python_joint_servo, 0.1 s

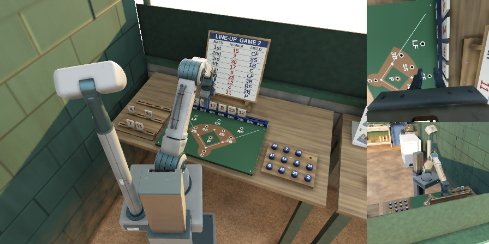R joints 21 38 5 93 -4 49 -82, 587 -163 930, 0 0 -100, 93 -37 0, 26. Torso joints 525. Base. Camera -600 -130 1990, 70 7 -71, 4 -100 -5
arm.servo_j([0.365, 0.656, 0.091, 1.628, -0.072, 0.859, -1.438])
arm.gripper.move(0.026)
torso.move(0.525)
base.move(0.000, 0.000, 0.000)

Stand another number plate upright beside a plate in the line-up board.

arm.servo_j([0.268, 0.640, 0.097, 1.664, -0.075, 0.839, -1.332])
